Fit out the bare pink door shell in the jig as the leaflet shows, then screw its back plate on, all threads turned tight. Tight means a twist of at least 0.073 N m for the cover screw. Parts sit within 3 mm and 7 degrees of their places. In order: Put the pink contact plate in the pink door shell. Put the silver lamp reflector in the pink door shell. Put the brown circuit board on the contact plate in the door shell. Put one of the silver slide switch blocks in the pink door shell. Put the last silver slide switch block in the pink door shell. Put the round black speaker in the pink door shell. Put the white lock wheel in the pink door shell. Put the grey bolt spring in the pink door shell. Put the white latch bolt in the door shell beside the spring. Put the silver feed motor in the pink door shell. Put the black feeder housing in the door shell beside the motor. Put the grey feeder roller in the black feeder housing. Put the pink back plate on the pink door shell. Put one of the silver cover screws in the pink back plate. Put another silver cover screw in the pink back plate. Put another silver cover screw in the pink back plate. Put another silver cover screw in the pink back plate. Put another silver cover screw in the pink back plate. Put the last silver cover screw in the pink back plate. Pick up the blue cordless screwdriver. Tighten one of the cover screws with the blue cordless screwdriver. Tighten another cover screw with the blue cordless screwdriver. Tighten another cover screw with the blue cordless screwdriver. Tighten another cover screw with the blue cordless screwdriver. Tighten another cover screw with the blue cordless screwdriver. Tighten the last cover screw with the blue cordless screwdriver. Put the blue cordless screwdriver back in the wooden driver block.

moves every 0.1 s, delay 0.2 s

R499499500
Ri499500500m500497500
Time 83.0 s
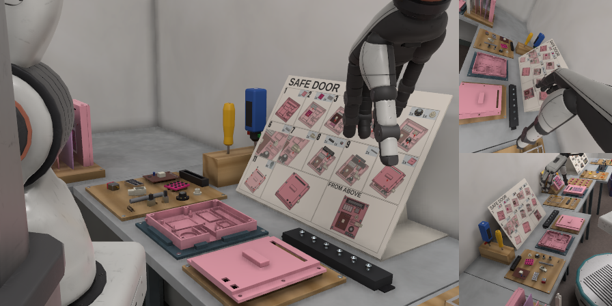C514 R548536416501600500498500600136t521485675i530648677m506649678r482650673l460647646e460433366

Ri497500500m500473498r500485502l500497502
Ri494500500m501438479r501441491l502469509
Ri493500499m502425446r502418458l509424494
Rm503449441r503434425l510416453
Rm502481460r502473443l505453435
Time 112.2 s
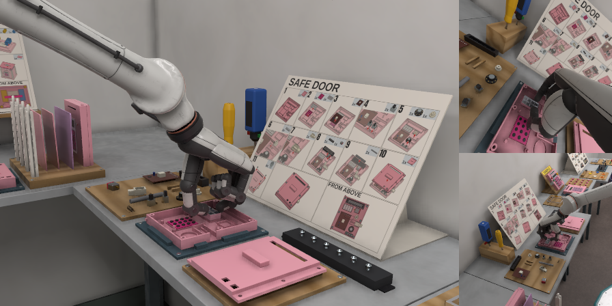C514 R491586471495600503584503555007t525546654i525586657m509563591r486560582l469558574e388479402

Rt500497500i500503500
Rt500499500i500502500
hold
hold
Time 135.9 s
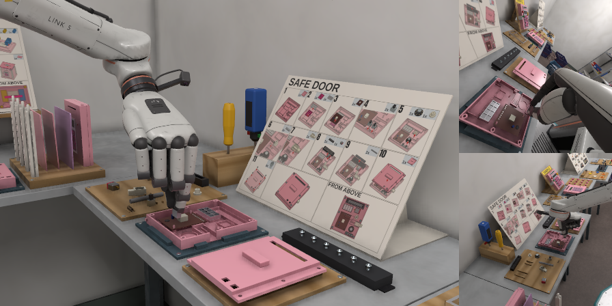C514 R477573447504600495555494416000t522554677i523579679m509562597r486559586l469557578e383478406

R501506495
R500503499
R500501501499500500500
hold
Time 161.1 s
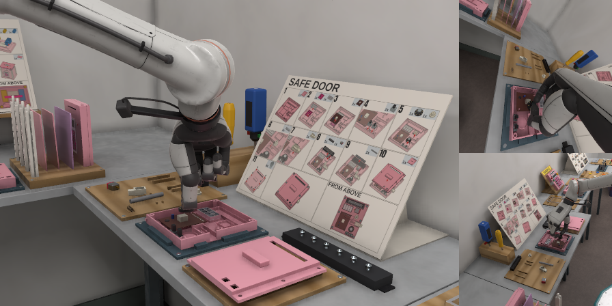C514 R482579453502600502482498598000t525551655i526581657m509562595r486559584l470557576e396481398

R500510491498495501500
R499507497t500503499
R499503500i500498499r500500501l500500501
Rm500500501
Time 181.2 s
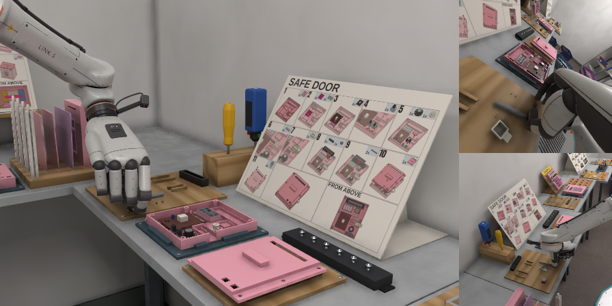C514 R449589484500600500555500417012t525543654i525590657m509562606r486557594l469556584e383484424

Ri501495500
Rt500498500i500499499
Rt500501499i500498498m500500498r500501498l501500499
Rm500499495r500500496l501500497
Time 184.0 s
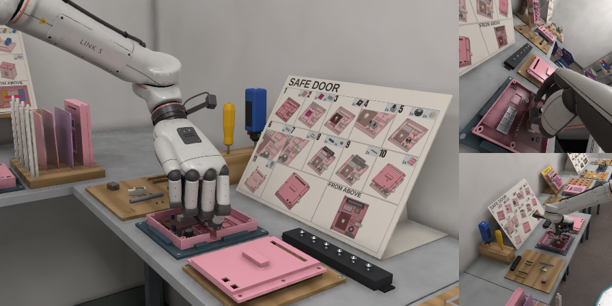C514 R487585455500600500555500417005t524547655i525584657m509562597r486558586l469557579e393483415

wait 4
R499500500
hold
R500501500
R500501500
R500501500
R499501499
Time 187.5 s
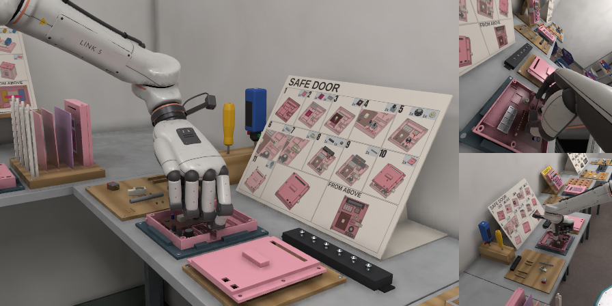C514 R487583456500600500556500417024t523535655i523599657m509561605r485557594l469556584e393483414

R479489525499481499500
R471495533499475499500
R467498538499472498500
R465499539499470498500
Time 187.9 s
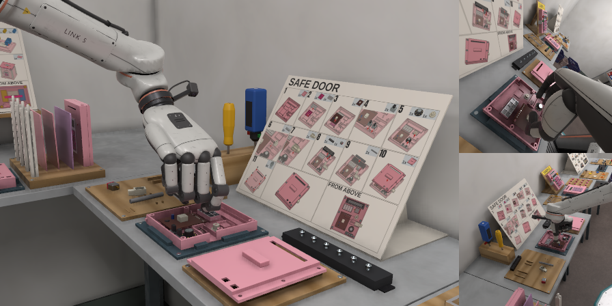C514 R480578464501600499573498432024t523535655i523599657m509561605r485557594l469556584e385480411

R464500540500468498500
R464500541501468498500
R465499541501468498500
R466499540502469498500
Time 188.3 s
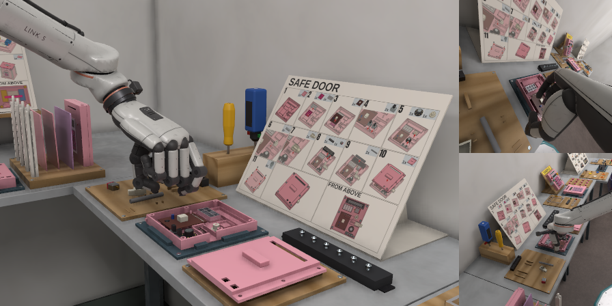C514 R465578482506600497596494472024t523535655i523599657m509561605r485557594l469556584e376477406

R468500537502471499500
R472501531502475499500
R479502523502481500500
R488502514502489500500
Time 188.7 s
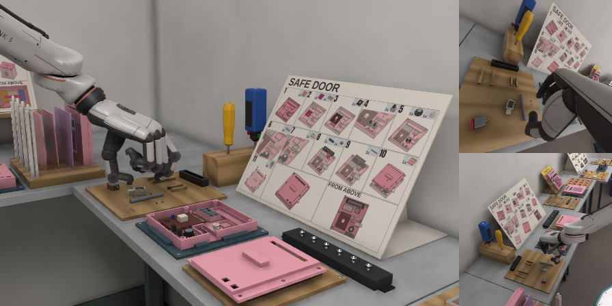C514 R450579500510599500597490521024t523535655i523599657m509561605r485557594l469556584e372476403

R494501506502495500500
R498500502502498501500
hold
hold
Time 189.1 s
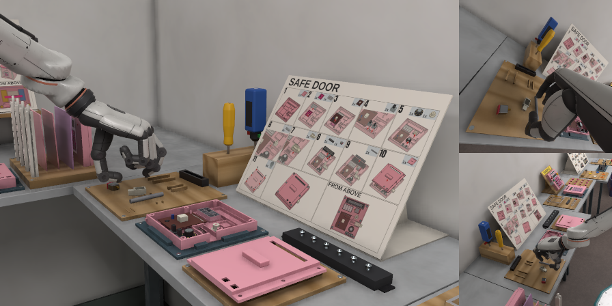C514 R446579505510599503594489531024t523535655i523599657m509561605r485557594l469556584e372476402

hold
R500499499500500500500
hold
hold
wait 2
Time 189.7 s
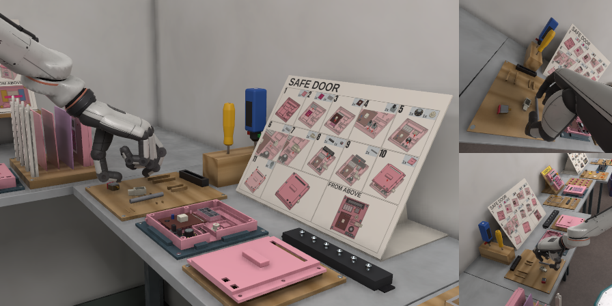C514 R447579505510599503594490532024t523535655i523599657m509561605r485557594l469556584e372476402

hold
R500502502
R501505504
R502509506
R503512508
R502512507
R501511504
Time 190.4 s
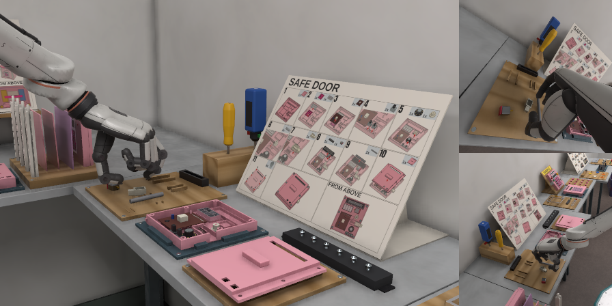C514 R448583507510599503594490531024t523535655i523599657m509561605r485557594l469556584e374477406

R501508502
R500505501
R500502500
R500500499
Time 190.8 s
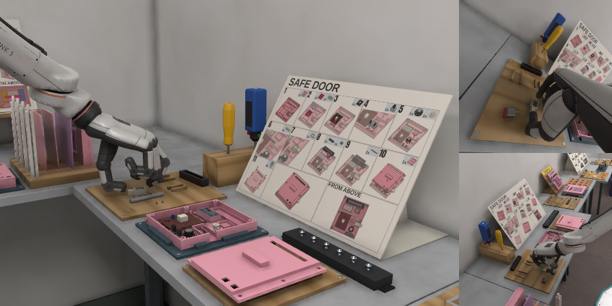C514 R448587509510599503594490531024t523535655i523599657m509561605r485557594l469556584e375478409

hold
hold
hold
Rt501509500i501494500
Ri501489500
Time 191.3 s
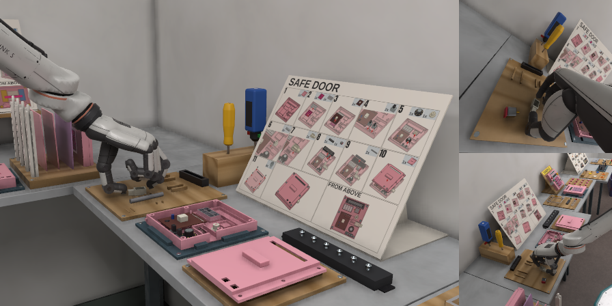C514 R448587509510599503594490532024t523535655i523599657m509561605r485557594l469556584e375478409

Rt501506500i501495500
Rt500499499i500499499l501500500
Rt500502498i500498498m500500498r500500498l501500499
Rt500502498i500497498m500500495r500500496l501501496
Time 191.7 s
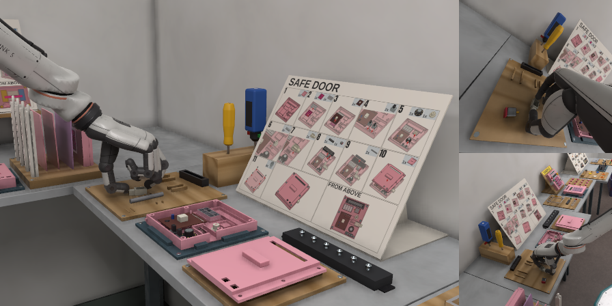C514 R448587509510599503594490532017t524540655i524594657m509561605r485558594l470556584e375478409

R500498500t501504498i501496498r500500496
R500496500t501505498i501495498m500500495r500500496l501501496
R500492499m500500495r500500496l501501497
R500488499m500500496r500501496l501501497
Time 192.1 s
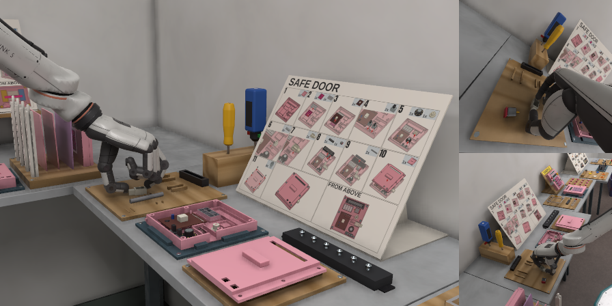C514 R448586509510599503594490532017t524539655i524593656m509562599r486557588l470557579e375478409

R500485499m500500496r500501496l500501497
R502483498500499500500m500500496r500501496l500501497
R506483493499494501500m500500496r500501496l500501497
R510487486499488503500m500501496r500501496l500501497
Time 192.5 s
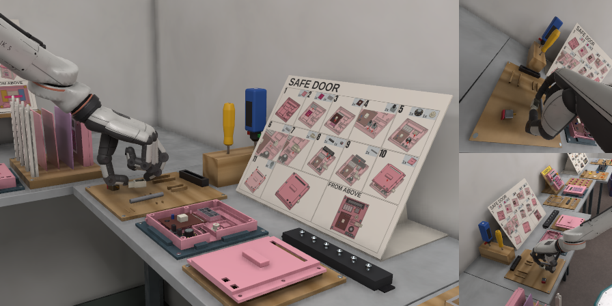C514 R449580508510599503594490533017t524539655i524593656m509562593r486558583l469559575e374477406

R513491482499485503500
R513494482499485503500m500502498r499502498
R512497483499486503500
R512499484499486502500
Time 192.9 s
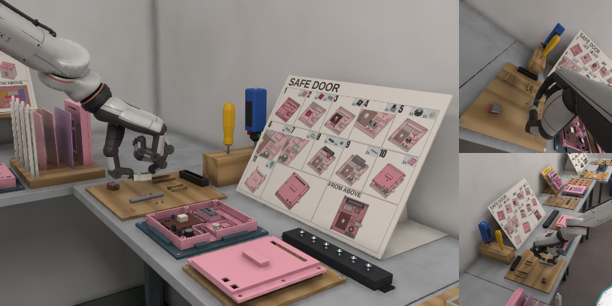C514 R454577501504600502585495553018t524539655i524593656m509564589r486560580l469559573e372476399

R512498484499486502500
R512498484499487502500
R512499485499487502500
R511499485498486502500
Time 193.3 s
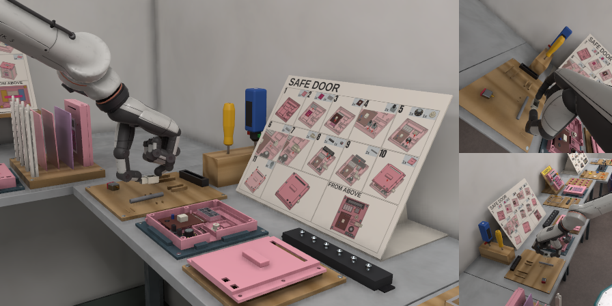C514 R459576494501600501572499570018t524539655i524593656m509564589r485560580l469560573e372476396

R511499484498486502500
R512499484498486502500
R514499482497484502500
R516500479497481502500
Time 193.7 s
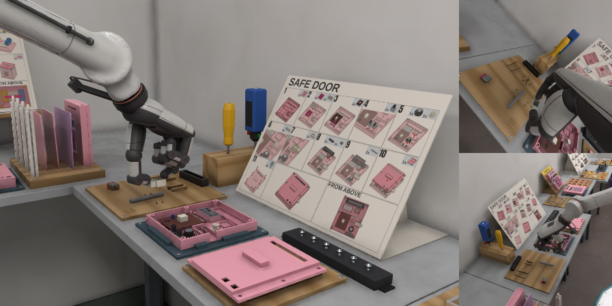C514 R464576487499600497555503584018t524539655i524593656m509564589r485560580l469560573e375476397

R516500478497480502500
R518500476496477502500
R521499471495473502500
R524500467494470502500
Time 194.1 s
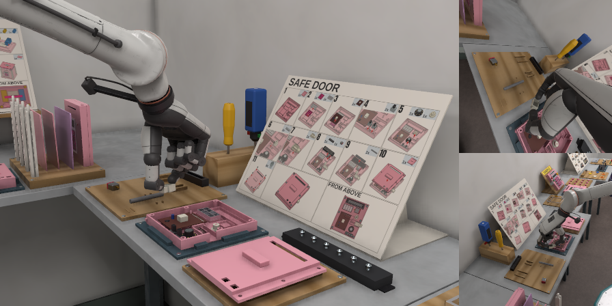C514 R472576476499600491524509597018t524539655i524593656m509564589r485560580l469560573e383477400

R525500466493469501500
R525501464492468500500
R524501464492468499500
R521503467493471499500
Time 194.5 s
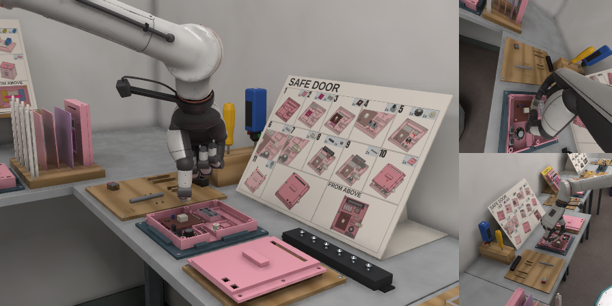C514 R481576463504599484483517597018t524539655i524593656m509564589r485560580l469560573e397482403

R517506473494477499500
R512509481495484499500
R507511488496490500500
R502510494497496500500
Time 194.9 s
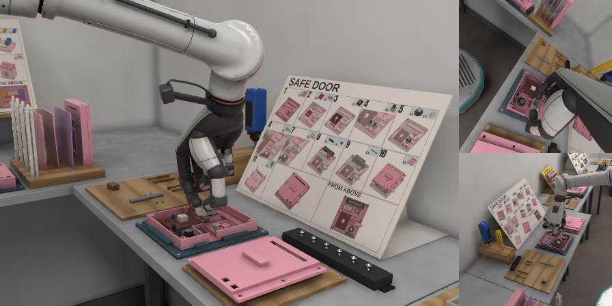C514 R490579450514597480449524582018t524539655i524593656m509564589r485560580l469560573e407487405

R500507498
R499504500
R499502500499500500500
hold
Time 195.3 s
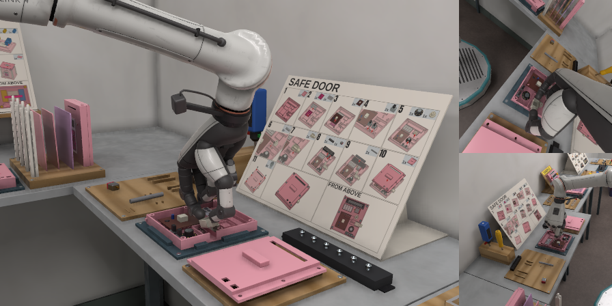C514 R491582449514597479447525581018t524539655i524593656m509564589r485560580l469560573e409488405

hold
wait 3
R500499500499500501500
R500500500496501504500
R501501501494501507500
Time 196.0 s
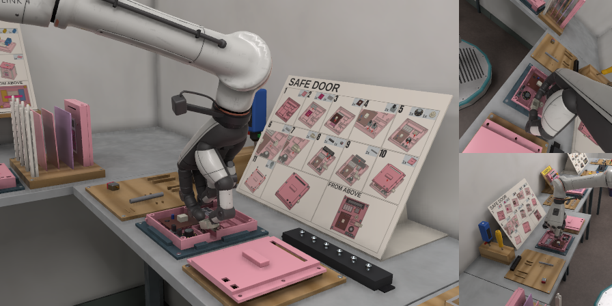C514 R491582449513597478447526581018t524539655i524593656m509564589r485560580l469560573e410488406

R501502501494501508500
R501503501496502506500
R500503500498501503500
R499502500
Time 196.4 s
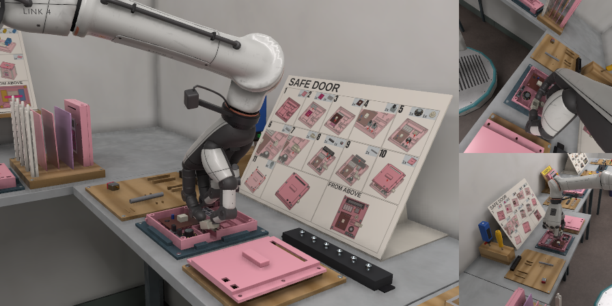C514 R491583449504596471446526580018t524539655i524593656m509564589r485560580l469560573e417493409

R499502500
hold
R499500500
R499500500501500500500
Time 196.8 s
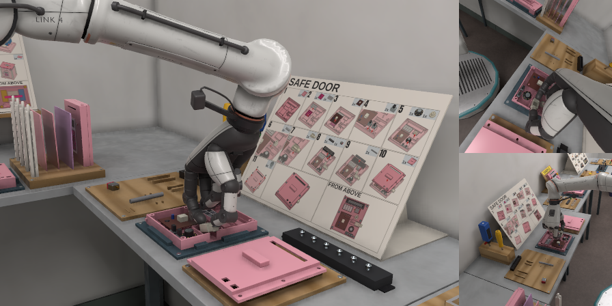C514 R491584449502595470446526580018t524539655i524593656m509564589r485560580l469560573e417494409

R499501499502500501500
R500501498505500503500
R501502497509500506500
R502502496511500508500
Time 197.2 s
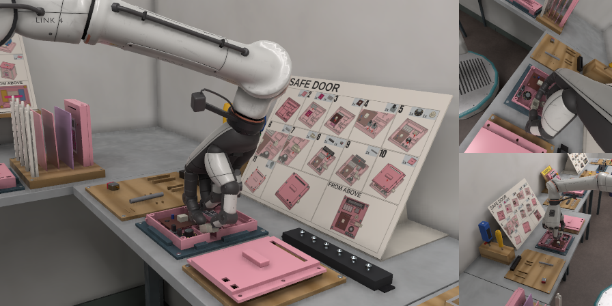C514 R491585449500596473445522580018t524539655i524593656m509564589r485560580l469560573e418495409

R502503496512501508500
R501503497512501508500
R501503497512500508500
R501502497510500507500
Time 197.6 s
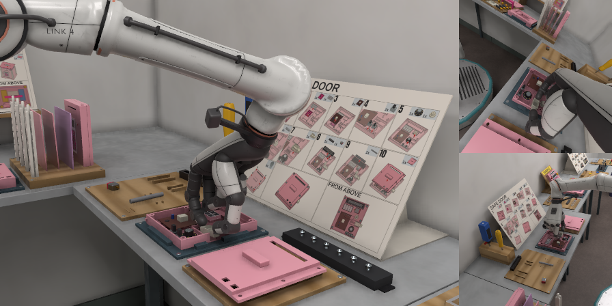C514 R491586449488599491444501583018t524539655i524593656m509564589r485560580l469560573e424499405

hold
hold
hold
hold
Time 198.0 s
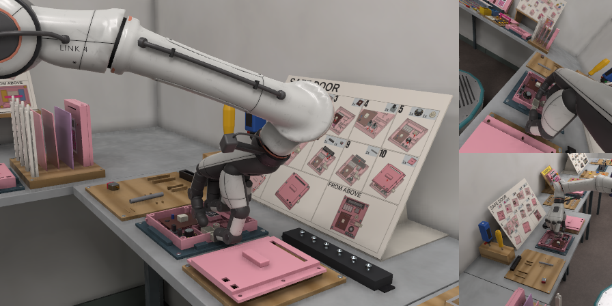C514 R491587449482598500444490582018t524539655i524593656m509564589r485560580l469560573e428501403

hold
hold
R499500500
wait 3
Rt500503499i500497499
Rt500499500i500499500
Ri500501500
Rt500498500i500502500
Rt500498500i500503500m500499502r500499501l500499501
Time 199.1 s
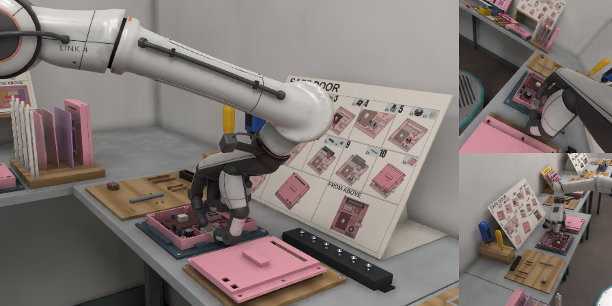C514 R491587449482598500444490582018t524539655i524593656m509564589r485560580l469560573e428501404

Rm500499508r500500505l501497504
Rm500499508r500499505l502496505
Rm500500509r500498509l501498507
Rm500499508r500498507
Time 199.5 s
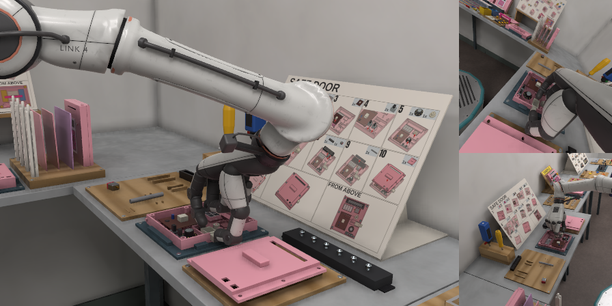C514 R491587449482598500444490582021t524537655i524596656m509563596r486559584l469556576e428501404

Rm500499506r500499507l500500503
Rm500500504r500500503l501500502
Rr500500502l501500503
hold
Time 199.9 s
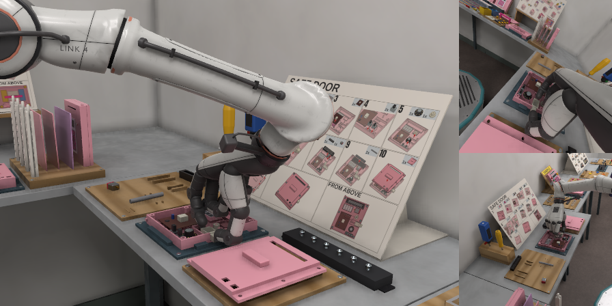C514 R491587449482598500444490582021t524537655i524596656m509562605r486557593l470556582e428501404

R499498500
R499494500
R498489500
R497484502
R498485502
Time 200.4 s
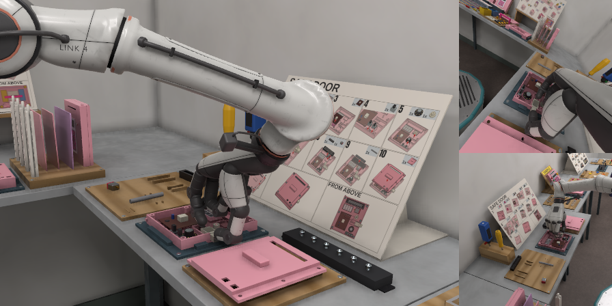C514 R491585449482598500444490582021t524537655i524596656m509562605r486557594l470556584e427501403

R499492501
hold
hold
R490494510500499499500t500503500i500497500
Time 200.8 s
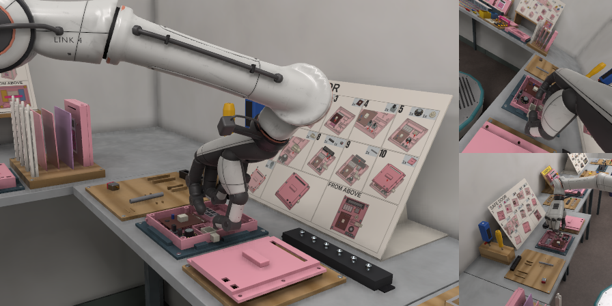C514 R490581449482598500444490582021t524537655i524596656m509562605r486557594l470556584e426500403

R481488522500498498500t500505500i500495500
R471489535500497497500i500495500
R464495543500496497500t500503500
R460498547500496497500t500499500i500499500
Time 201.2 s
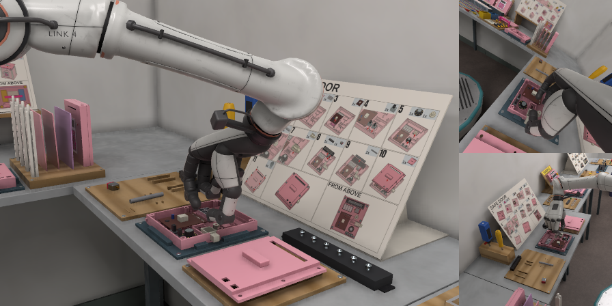C514 R485578456484599499442492581016t524540655i524593656m509562605r486557594l470556584e420495406

R458499549501496496500t500501499i501496499m500500499r500500499l500500499
R458499549502496496500t500500499i500499500m499500500r500500501l500500501
R458498549502496496500t500502499i500498499r500500499l501500500
R459498549502496497500t500501501i499502501m500500501r500500501l501500501
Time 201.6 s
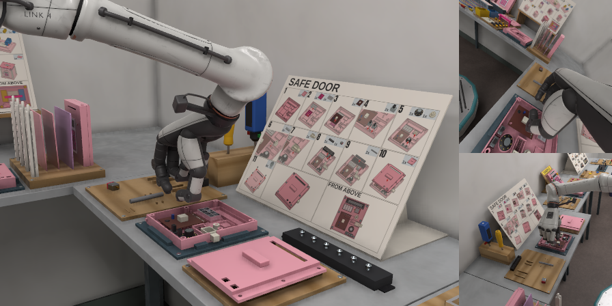C514 R468578477490599498437495577013t524542654i525589656m509562605r486557593l469556584e409490413

R459499548502497497500
R459500548502497496500
R460499547502496496500
R464500542503496497500
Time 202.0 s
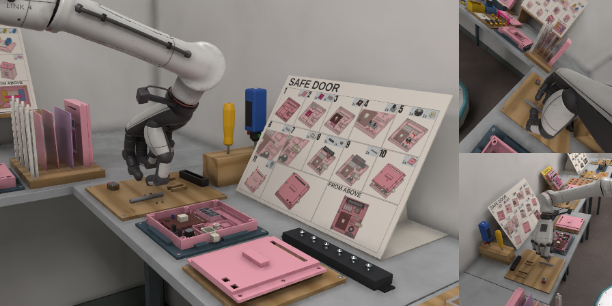C514 R449578502496600498432499573012t524543655i524591657m509562606r486557594l470556585e401488419

R470501534503497498500
R480501523
R489501513502499499500
R496500505
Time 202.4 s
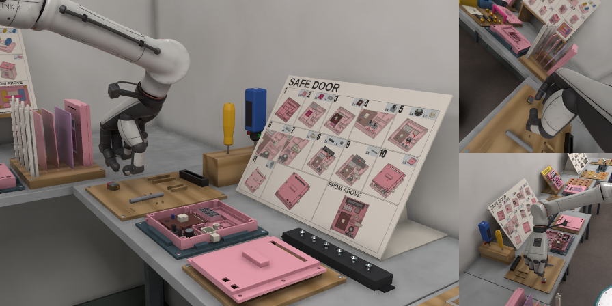C514 R436579517500600498428501570012t524543655i524591657m509562606r486557594l470556585e397488424

hold
hold
hold
hold
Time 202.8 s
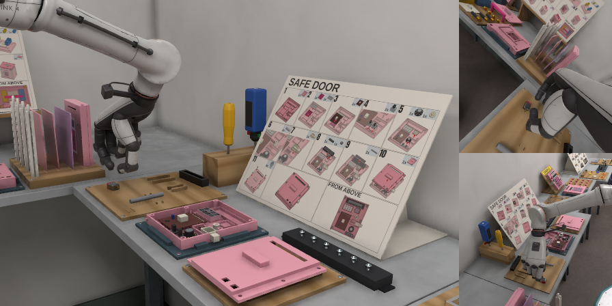C514 R435579519501600500428501569012t524543655i524591657m509562606r486557594l470556585e397488425

hold
hold
R500498499
hold
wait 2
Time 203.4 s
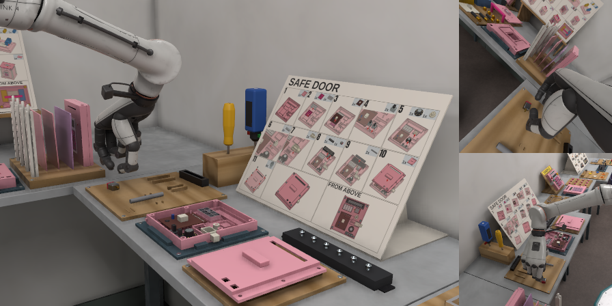C514 R435579519500600500428500569012t524543655i524591657m509562606r486557594l470556585e397488425

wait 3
R498502499
R497505499500501500500
R495509498
R494512498
R494514498500501500500
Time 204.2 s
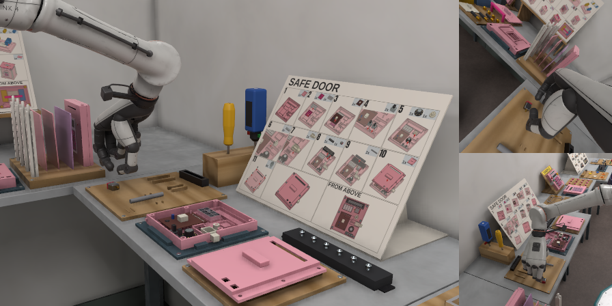C514 R435580519500600500428500570012t524543655i524591657m509562606r486557594l470556585e396488425

R495512498
R497508498
R499504499
hold
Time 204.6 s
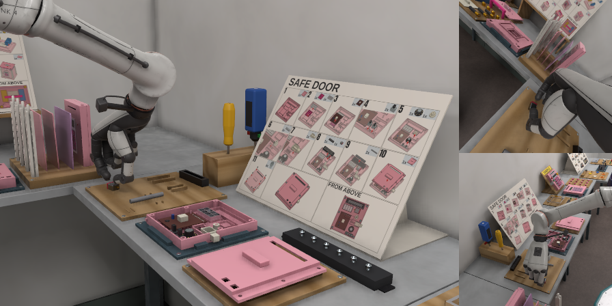C514 R432587518500600500429500571012t524543655i524591657m509562606r486557594l470556585e396488425

hold
hold
Rt500505500i501494500
hold
Ri501494500
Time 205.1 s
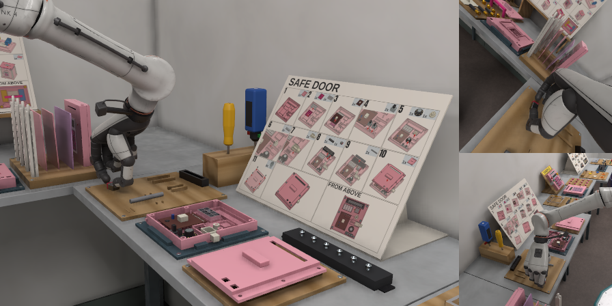C514 R432587518500600500429500571012t524543655i524591657m509562606r486557594l470556585e396488425

Rt500498499i500499499
Rt500501499i500497498m500500497r500500497l500500498
Rt500502498m500499495r500500496l501500496
Ri500497499r500500496
